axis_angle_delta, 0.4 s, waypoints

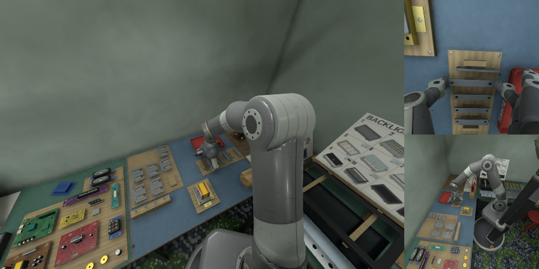R 521 228 34, 2 1 -100, 80 59 2, 89, tips 0 -58 176, 30 108 171, 0 54 178, -30 108 170. Base. Camera 23 173 734, 72 14 -68, 20 -98 0

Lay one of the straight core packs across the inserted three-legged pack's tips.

position: -5.8 -1.3 2.4; gripper: 7.4; thumb: 0.0 2.4 -0.2; index: 0.0 -0.4 0.2; middle: 0.0 -3.4 -0.5; ring: 0.0 0.1 0.0
base: 0.0 0.0 0.0
